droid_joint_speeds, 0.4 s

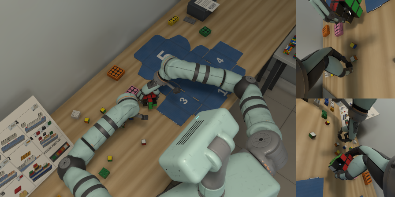R joints 69 48 -49 91 109 -76 -3, 558 -88 90, -1 0 -100, 29 96 0, 50, tips 13 7 104, 20 70 105, 5 70 105. L joints 76 32 -59 95 87 -118 82, 531 63 57, -19 37 -91, -89 32 32, 6, tips 14 -26 104, 14 -52 105, 5 -38 53. Torso joints 183. Base. Camera -49 247 1185, 47 -26 -84, -49 -87 -1

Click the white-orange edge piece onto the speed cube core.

[0.07, 0.22, -0.07, 0.07, -0.56, 0.18, 1.07, 0.56, -0.002, -0.007, 0.004, -0.001, 0.002, 0.001, 0.000, 0.005, 0.000, 0.29, -0.78, -0.52, -0.54, -0.44, -0.42, 0.87, 1.00, 0.000, 0.000, 0.000, 0.000, 0.000, 0.000, 0.000, 0.000, 0.000, 0.001, 0.000, 0.000, 0.000]
